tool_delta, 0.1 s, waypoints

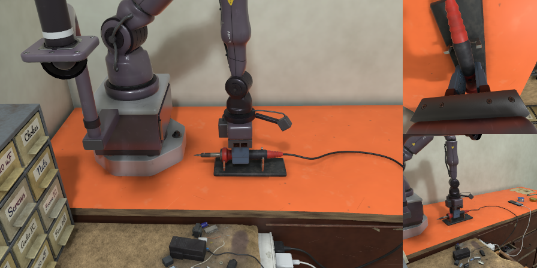R 69 523 766, 2 100 0, -7 0 -100, 22. Camera 1363, -2 52 86, 100 4 0

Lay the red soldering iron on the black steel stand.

R500500501499499500530
